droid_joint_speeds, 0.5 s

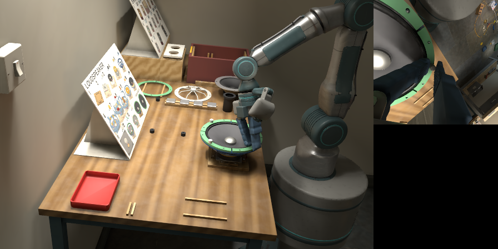R joints -36 -5 132 24 66 -36, 207 241 110, -35 20 -91, -79 46 40, 14. Torso joints 15. Base. Camera -15 1319 762, 35 -80 -49, -90 -44 8

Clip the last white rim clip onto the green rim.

[0.03, -0.03, -0.07, -0.03, 0.11, 0.02, 0.83, 0.000, 0.000, 0.000, 0.000]
